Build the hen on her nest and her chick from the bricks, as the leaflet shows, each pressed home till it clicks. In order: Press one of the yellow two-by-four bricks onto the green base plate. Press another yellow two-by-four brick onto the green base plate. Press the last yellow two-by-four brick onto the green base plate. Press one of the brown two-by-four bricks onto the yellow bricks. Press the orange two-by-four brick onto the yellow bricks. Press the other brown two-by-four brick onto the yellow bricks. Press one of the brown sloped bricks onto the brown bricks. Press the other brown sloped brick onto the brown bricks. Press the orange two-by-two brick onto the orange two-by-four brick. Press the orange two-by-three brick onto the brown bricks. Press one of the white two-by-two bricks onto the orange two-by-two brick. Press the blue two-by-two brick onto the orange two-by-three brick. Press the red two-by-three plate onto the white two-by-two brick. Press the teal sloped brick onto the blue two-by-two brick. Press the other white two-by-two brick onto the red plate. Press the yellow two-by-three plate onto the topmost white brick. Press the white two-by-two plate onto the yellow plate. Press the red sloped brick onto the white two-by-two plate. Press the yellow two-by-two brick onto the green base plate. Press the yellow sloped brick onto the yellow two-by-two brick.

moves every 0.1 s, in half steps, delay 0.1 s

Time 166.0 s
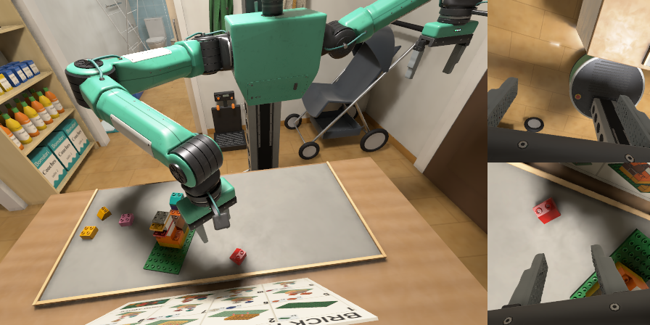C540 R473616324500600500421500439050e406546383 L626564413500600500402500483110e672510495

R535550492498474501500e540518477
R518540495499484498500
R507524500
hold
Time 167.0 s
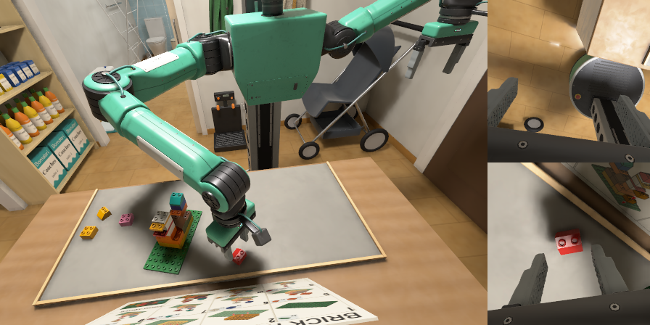C540 R484630321500600500440500420050e415551378 L626564413500600500402500483110e672510495

hold
hold
R499510503500496500500
R499522503500494500500
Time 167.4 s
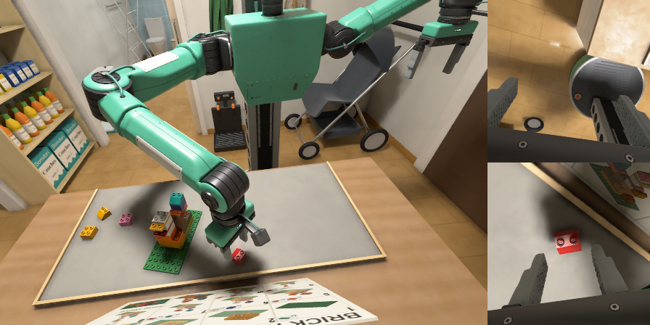C540 R484630321500600500440500420050e414551378 L626564413500600500402500483110e672510495

R499534503
R500538500
R498530501
R498516501498500501468
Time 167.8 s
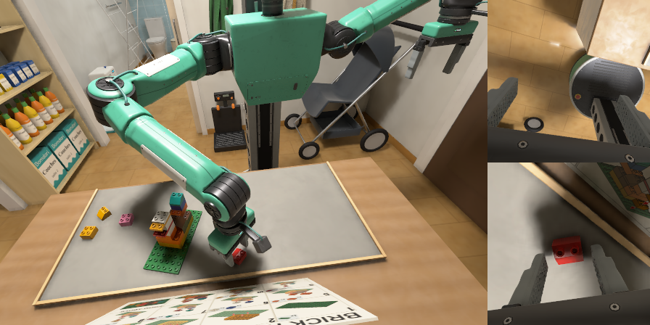C540 R484637321500600501442501418050e415555377 L626564413500600500402500483110e672510495

hold
hold
R499498503
R499496503
R498476501
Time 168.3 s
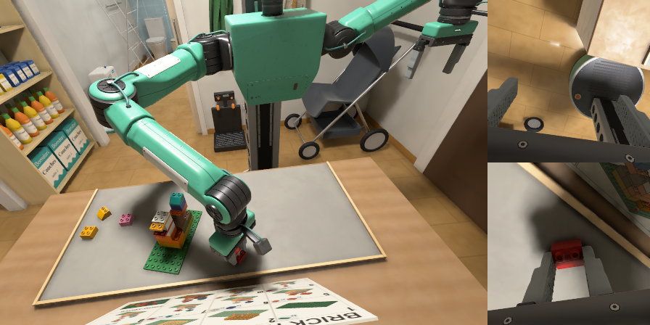C540 R484638321499600500442500418030e416556377 L626564413500600500402500483110e672510495

R495450503
R481422507500512500500
R463406512500526500500
R436402519502544499500e448454533
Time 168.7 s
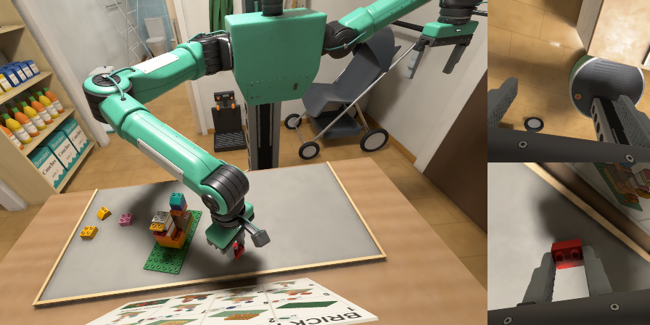C540 R483629321499600500439499420030e413551379 L626564413500600500402500483110e672510495

R415408523502558499500e433456547
R398416526502570499500e427466556
R393428530502574499500e429476559
R393442530502574499500
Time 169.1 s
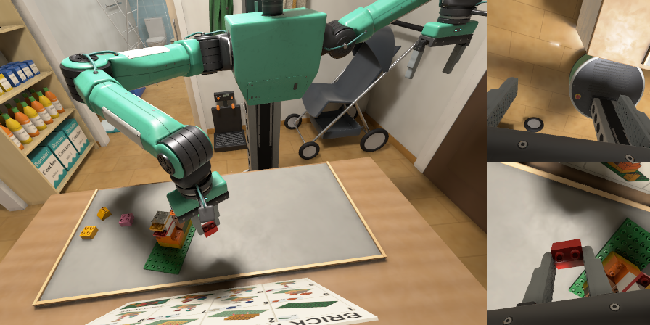C540 R466610325500600500413500450030e399543388 L626564414500600500402500483110e672510495

R399456528503570501500
R411474523501562502500
R427492520501550502500
R452512514500534500500
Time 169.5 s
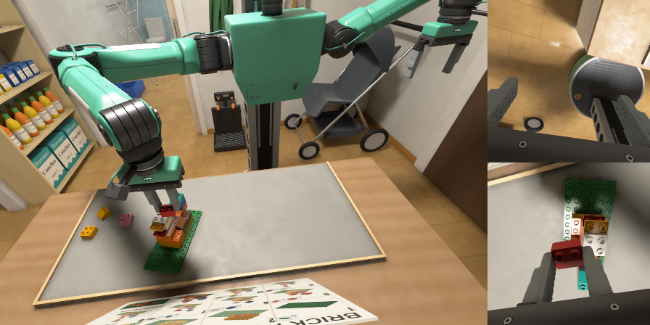C540 R446600331500600500400500499030e385541401 L626564414500600500402500483110e672509495

R475524509500518500500
R490520504501508502500
R497506502
hold
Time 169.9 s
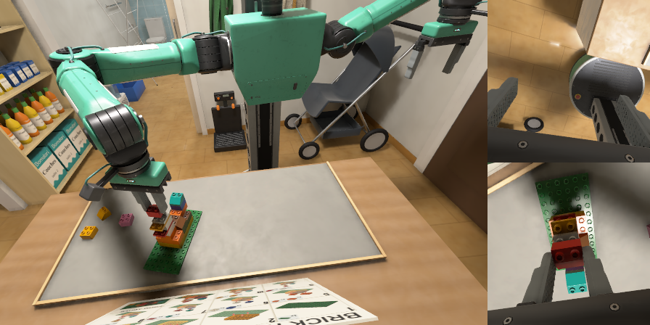C540 R439604332500600500401500516030e382543405 L626564413500600500402500483110e672509495

hold
hold
hold
R500508500
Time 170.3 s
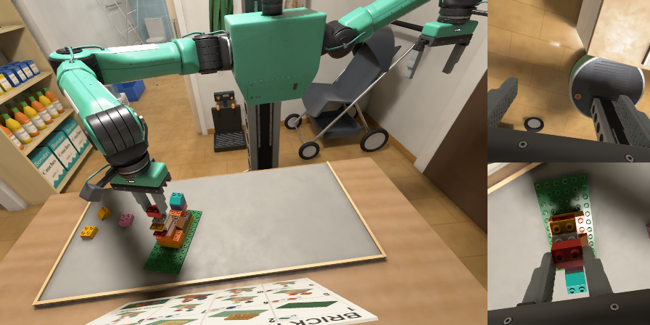C540 R439604333500600500401500516030e382543405 L626564413500600500402500483110e672509495

R502516499
R502516499
R501510502
R502504506499500498500
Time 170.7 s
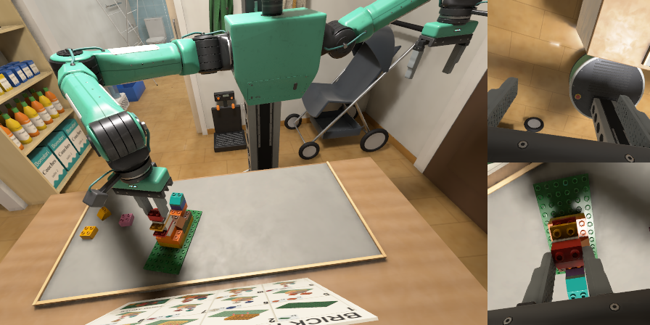C540 R439607332500600501401499516030e382544405 L626564413500600500402500483110e672509495

R503502508
R502502503
R501502497
R500502500
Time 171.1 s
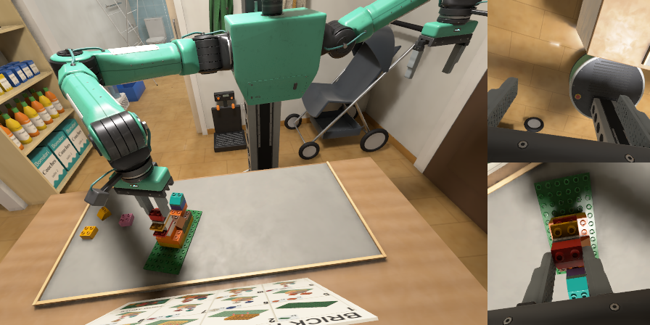C540 R439607332500600500401500516030e382544405 L626564414500600500402500483110e672509495

R502502506
R502510506
R499518503
R498518501
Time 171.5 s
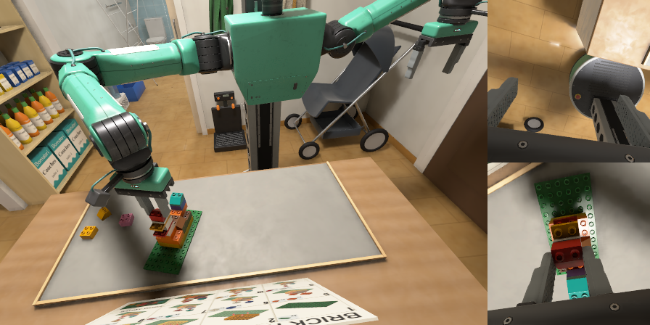C540 R439608332500600500401500516030e382544405 L626564414500600500402500483110e672509495

hold
R498514501
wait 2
R499508503
R499502503502500499512
